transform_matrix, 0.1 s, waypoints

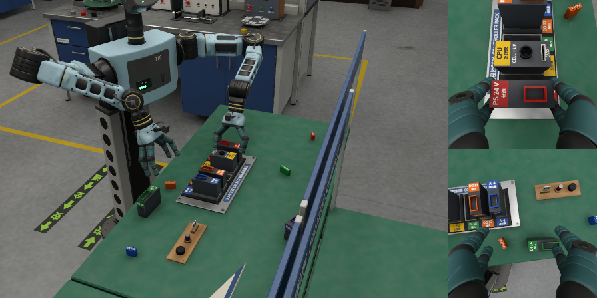R 449 -237 159, 39 11 -91, 26 -96 0, 102, tips 19 -60 131, 19 59 131, -19 59 131, -19 -59 131. L 453 78 71, 18 -45 -88, -93 -37 0, 83, tips 19 49 131, 19 -50 132, -19 -50 132, -19 49 132. Base. Camera 1375 -932 939, -58 61 -54, 73 68 -1
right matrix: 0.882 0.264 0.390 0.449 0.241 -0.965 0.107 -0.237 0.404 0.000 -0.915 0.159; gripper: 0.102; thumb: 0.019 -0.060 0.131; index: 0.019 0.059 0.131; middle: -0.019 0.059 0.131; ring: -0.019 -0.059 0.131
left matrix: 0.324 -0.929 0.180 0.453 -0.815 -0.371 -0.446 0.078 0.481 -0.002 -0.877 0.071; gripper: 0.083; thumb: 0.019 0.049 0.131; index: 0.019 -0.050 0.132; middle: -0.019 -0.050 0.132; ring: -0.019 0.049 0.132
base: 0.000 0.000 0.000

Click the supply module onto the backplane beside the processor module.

right matrix: 0.883 0.264 0.389 0.450 0.242 -0.965 0.105 -0.236 0.403 0.001 -0.915 0.158; gripper: 0.103; thumb: 0.019 -0.059 0.132
left matrix: 0.331 -0.925 0.185 0.453 -0.816 -0.380 -0.436 0.078 0.474 -0.007 -0.881 0.057; gripper: 0.069; thumb: 0.018 0.016 0.128; index: 0.019 -0.002 0.123; middle: -0.019 -0.001 0.123; ring: -0.019 0.002 0.124
base: 0.000 0.001 0.000
